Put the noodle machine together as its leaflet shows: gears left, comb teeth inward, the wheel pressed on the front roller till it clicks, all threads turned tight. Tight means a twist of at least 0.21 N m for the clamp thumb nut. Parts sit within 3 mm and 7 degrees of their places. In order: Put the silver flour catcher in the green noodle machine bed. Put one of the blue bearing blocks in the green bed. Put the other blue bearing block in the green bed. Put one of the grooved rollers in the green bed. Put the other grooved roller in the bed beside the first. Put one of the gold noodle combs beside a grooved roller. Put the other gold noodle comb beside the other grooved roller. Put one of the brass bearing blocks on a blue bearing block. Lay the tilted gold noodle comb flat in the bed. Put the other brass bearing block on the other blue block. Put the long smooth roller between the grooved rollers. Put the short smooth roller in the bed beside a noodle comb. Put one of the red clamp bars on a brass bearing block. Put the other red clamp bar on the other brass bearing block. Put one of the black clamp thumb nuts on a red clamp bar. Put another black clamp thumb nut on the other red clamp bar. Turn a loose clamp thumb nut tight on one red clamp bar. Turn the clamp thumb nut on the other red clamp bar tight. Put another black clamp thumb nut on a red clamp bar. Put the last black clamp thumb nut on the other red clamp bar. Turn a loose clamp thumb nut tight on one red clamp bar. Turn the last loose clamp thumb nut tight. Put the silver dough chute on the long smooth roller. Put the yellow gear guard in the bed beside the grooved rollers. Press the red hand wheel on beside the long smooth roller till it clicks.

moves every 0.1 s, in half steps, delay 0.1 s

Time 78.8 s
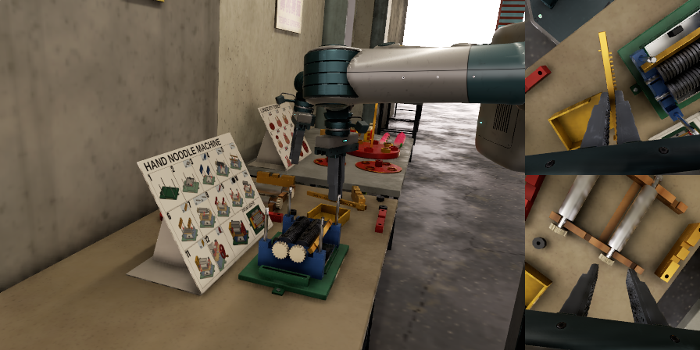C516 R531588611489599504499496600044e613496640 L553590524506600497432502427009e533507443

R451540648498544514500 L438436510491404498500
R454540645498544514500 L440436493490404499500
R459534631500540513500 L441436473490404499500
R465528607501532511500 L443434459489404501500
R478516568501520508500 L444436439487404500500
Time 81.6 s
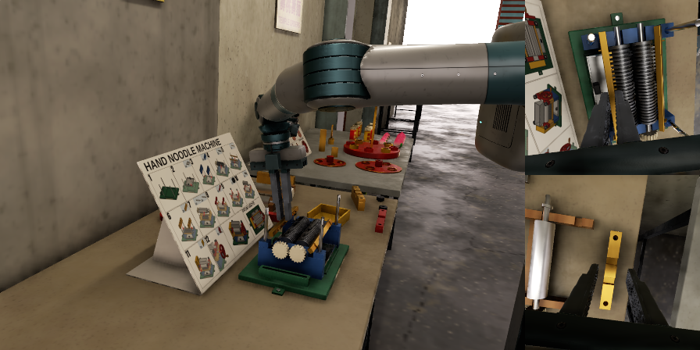C516 R518599649480598507536500593044e613503640 L518596493516598493591482464009e530506418

hold
hold
R503528497500502500500 L500506500
R501560496502502501500 L500514503502498501500
R503584497e468534485 L502524501
R501582498e466532484 L500526500
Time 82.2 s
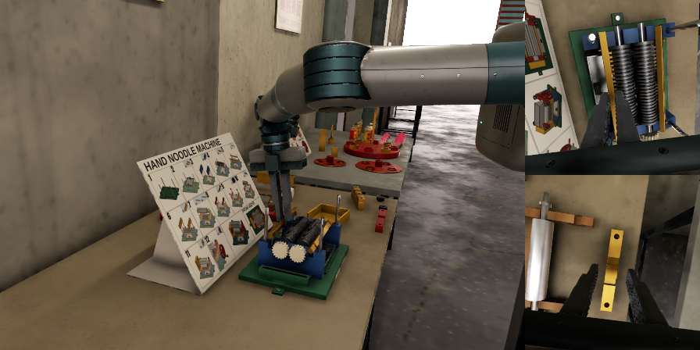C516 R519604649480598508537500593044e612505639 L518597493516598493592482464009e530507419

R503556497 L501518498
hold
R503504497
R501498498
hold
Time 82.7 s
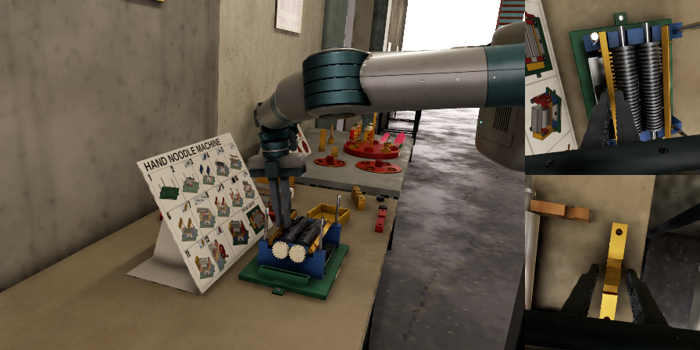C516 R519615649479597508537500593044e608509638 L518600493516599494592483464009e530509419

L501498498500500500500
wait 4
L501496498500500500500
hold
hold
R503496497500500500460 L501498498500500500510
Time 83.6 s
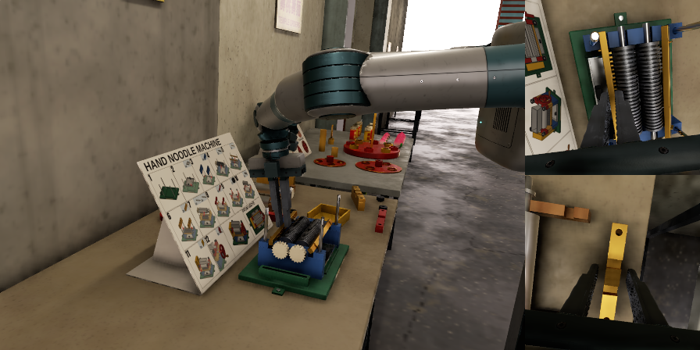C516 R518615649479597508537500593044e608509637 L518600493517598494592482464009e530509419

R503496497500500500460 L503498497500500500505
R503496497500500500477 L503500497499500502500
hold
hold
hold
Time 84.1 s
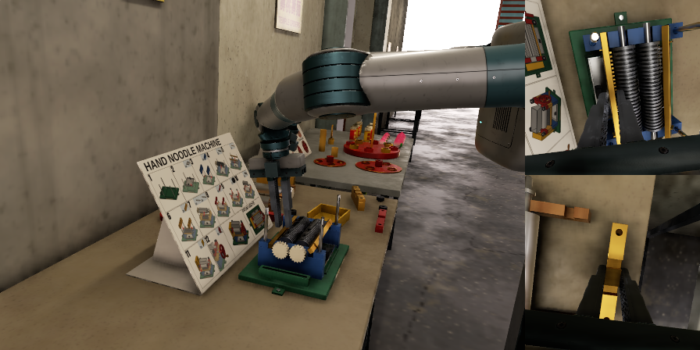C516 R518615649479597508537500593022e608509637 L518601493516598493592483464014e530509419

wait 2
L503496497
R503478497 L503474497
R502448494 L501444498
R502424464 L499404492502500501500
R501416419 L500374479502500504500
R504422376 L493382444502500507500
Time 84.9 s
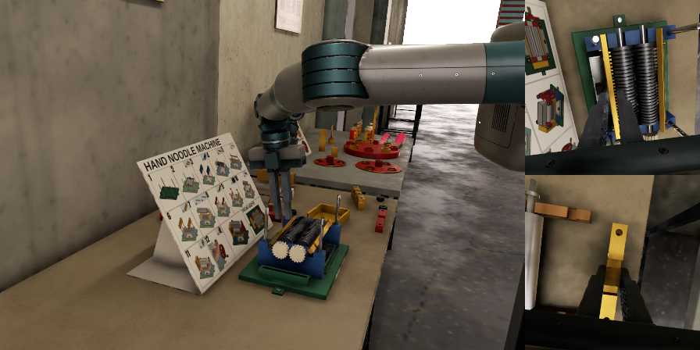C516 R519610648480598508537500593022e610506638 L518593494516599493592483464014e530504418

R505434354 L484416399503500508500
R502442348e475474492 L476456363505500507500
R503448347e462476483 L470476345505500507500
R503448347e455476479 L473484342502500507500
R504448348e444482473 L473484342502500507500
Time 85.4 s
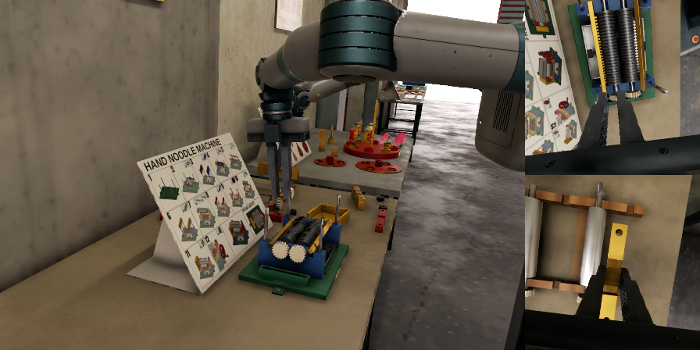C516 R519598619479597509537500593022e608500638 L514576473510599497593489464014e533493395

R506450349e438482468 L474484343502500507500
R503450349e430480461 L473484342502500507500
R504452348e426478454 L473486342502502507500
R504450348e418478448 L470484342503500508500e569500393
R506450349e418480442 L474484356502500507500
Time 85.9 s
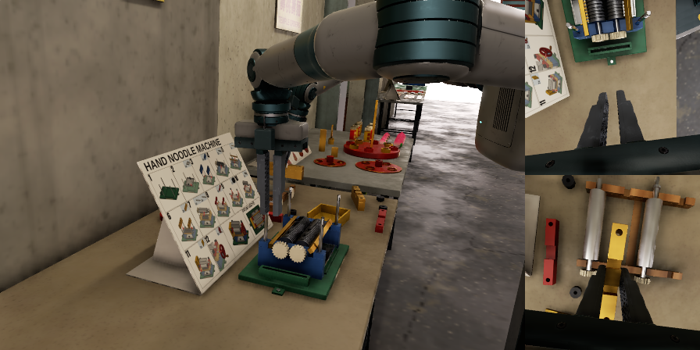C516 R519589586479597508537500593022e596496632 L507573439505600499593495464014e545492366

R505448351e413476433 L478486375502500507500
R505452351e409476422 L488492413
R505452351e409476413 L494494452
R505450351e412474409 L499496483499500502500
R506450352e415474400
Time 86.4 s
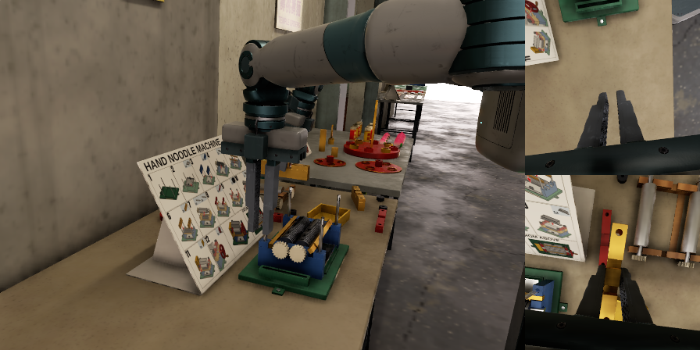C516 R520580554480598509537499593022e578491617 L502571414501600501593500463014e557492350

R505452354e418474393
R506452352e424472387
R506450352e429474380
R506450352e436474376
R506450352e442476374
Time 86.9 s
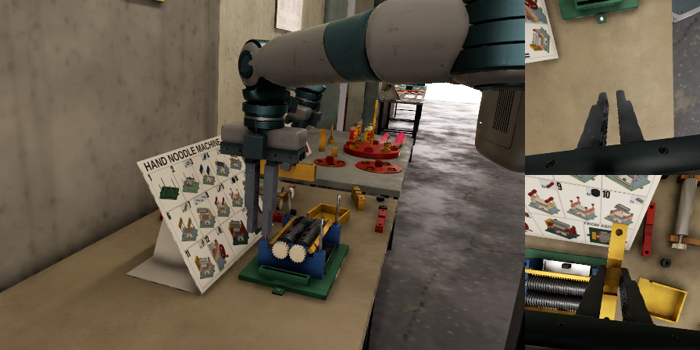C516 R520571521480598509537500593022e560485594 L502571414500600500593500463014e557491350

R505452354e451474370
R508454353e457478366
R506454355e466478362
R507476358e470498366
R506510368e475518370
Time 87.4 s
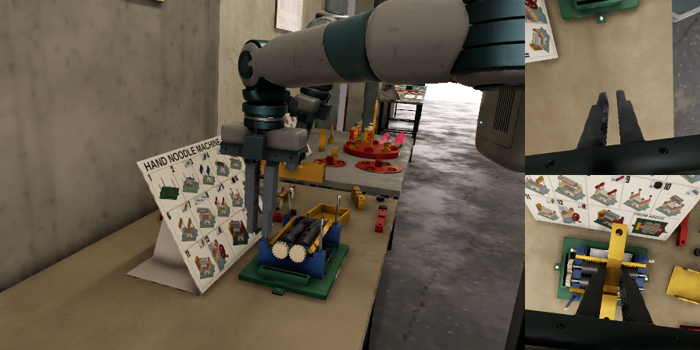C516 R520562489480598509537499593022e549479565 L502571414500600500593500464014e557491350

R507548397e480544395
R504570437e487550433
R502560476e492542467
R503534497e496524489
hold
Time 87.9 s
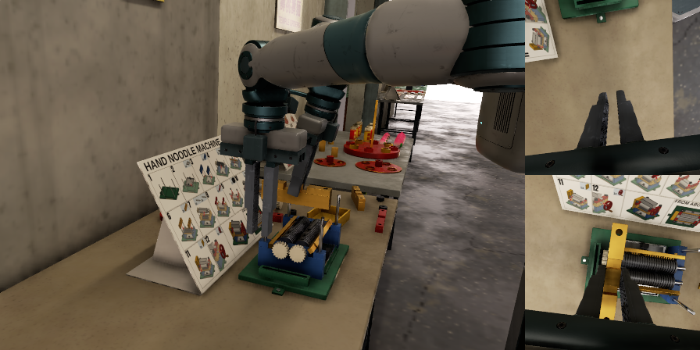C516 R521572468480598509537500593022e545486545 L502571413500600500593500464014e557491350

hold
hold
hold
hold
hold
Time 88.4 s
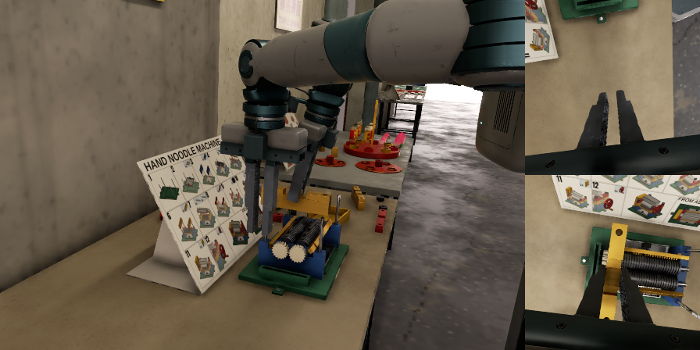C516 R521574468479598508537500593022e545487545 L502571414500600500593500463014e557491350

R503492508 L505496507
hold
hold
L503496503
hold
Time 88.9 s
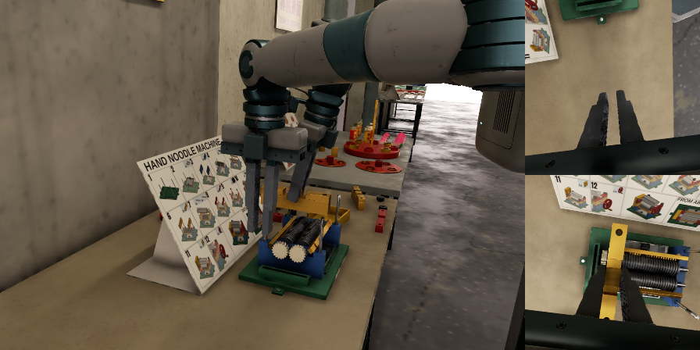C516 R521574469479598508537500593022e545487545 L502571414500600500593500464014e557491350

hold
R513486527 L528502516509502505506
R525480556 L556510530516504512500
R536474587 L586518545527508518500
R544474602 L603518555531510522500
R546480609 L612522560534510522500
